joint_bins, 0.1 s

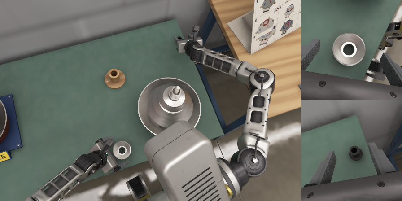R joints 86 50 -112 75 -141 36 78, 653 -395 811, 73 -21 -65, -28 -96 -1, 60. L joints 114 58 -142 133 -87 25 -23, 318 124 822, 7 -57 -82, -99 -12 0, 110. Torso joints 337. Base. Camera 167 120 1937, 24 -19 -95, -48 -87 5

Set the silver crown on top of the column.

128 128 128 128 128 128 128 140 126 126 128 127 126 126 130 255 128 128 128 128
